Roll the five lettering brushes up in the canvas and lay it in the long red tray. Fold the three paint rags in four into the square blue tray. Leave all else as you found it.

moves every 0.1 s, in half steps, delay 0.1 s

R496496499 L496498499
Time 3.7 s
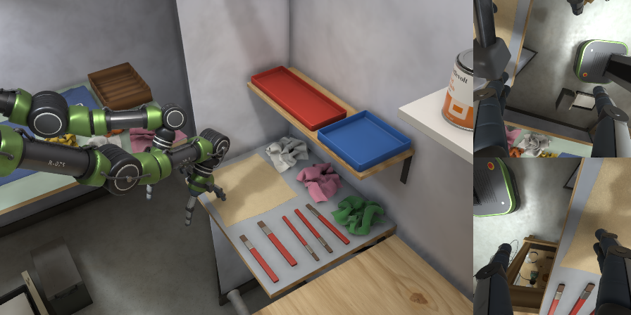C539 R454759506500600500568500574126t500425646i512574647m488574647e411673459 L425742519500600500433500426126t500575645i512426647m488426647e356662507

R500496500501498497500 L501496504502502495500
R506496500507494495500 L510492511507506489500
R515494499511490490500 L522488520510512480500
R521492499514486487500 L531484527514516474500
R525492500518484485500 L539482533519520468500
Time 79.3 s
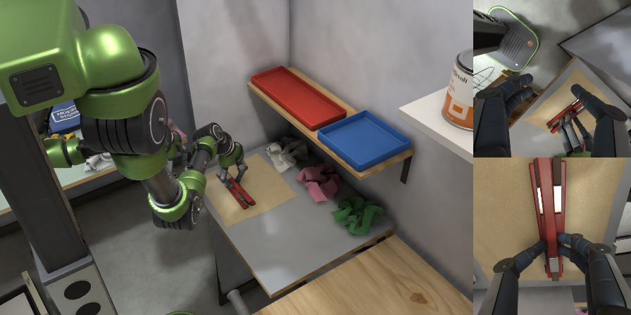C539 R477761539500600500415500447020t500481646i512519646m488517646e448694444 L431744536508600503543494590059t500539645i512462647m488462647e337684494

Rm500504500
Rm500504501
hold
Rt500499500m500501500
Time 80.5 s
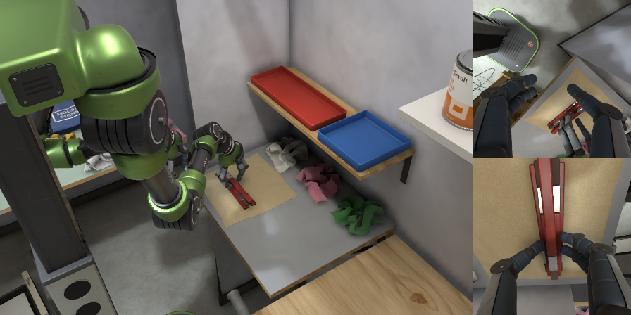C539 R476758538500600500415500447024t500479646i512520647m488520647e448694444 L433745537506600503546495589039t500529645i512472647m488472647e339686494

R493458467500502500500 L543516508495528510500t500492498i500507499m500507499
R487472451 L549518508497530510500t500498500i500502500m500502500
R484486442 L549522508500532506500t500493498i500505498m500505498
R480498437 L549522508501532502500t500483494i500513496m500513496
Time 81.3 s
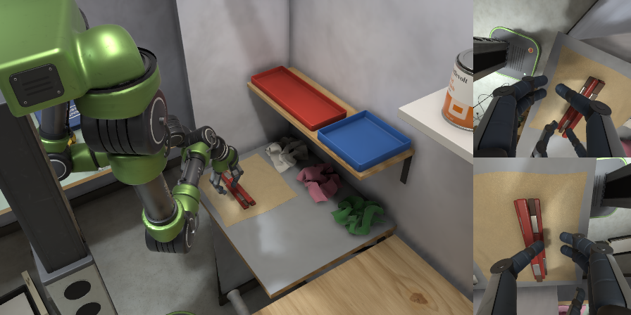C539 R472754522500600500414500448024t500479646i512520647m488520647e445698427 L448752540500600500573500569011t500514643i512486645m488486645e355693496

R484520442 L535536503500524500500
R488532453 L525542500500518500500t500503501
R491538469 L515540499499512498500
R495538480 L508534497
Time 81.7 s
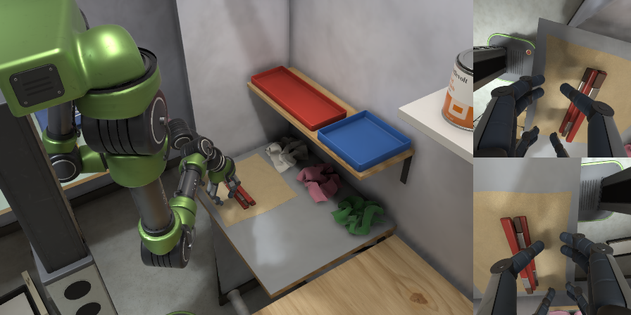C539 R470758514500600500414500448024t500479646i512520647m488520647e443699420 L453759540499600500580501560024t500521646i512480647m488480647e360695498

R496530489 L504524499499504498500
hold
L499506498
hold
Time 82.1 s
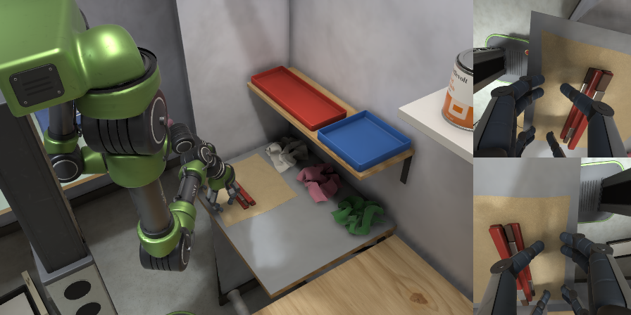C539 R469762513500600500414500448024t500479646i512520647m488520647e443699419 L454762540500600500581500559024t500521646i512480647m488480647e360695498

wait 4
L501498497
hold
hold
hold
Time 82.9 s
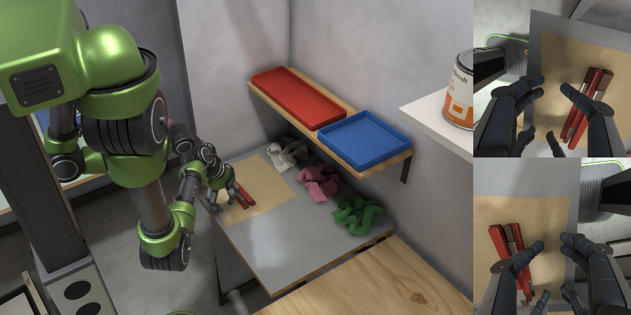C539 R469762513500600500414500448024t500479646i512520647m488520647e443699419 L454762540500600500581500559024t500521646i512480647m488480647e360695498

R500502500 L499504498
R500508500502502499500 L499508498502502499500
R502510499 L500512500502504499500
R502512499 L500512500
R502512499 L498514501500504500500
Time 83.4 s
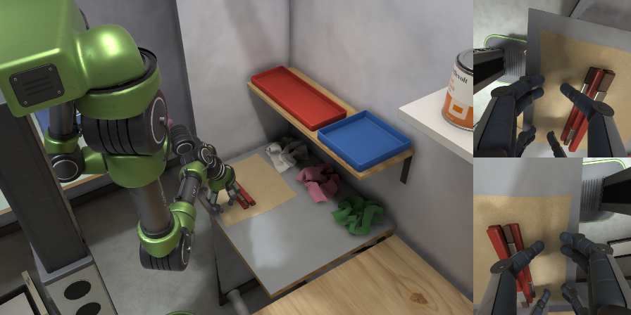C539 R470763513500600500414500449024t500479646i512520647m488520647e443699419 L454763540500600500582500557024t500521646i512480647m488480647e360695498

R500512500 L498512501500504500500
R500508500
L499504498
hold
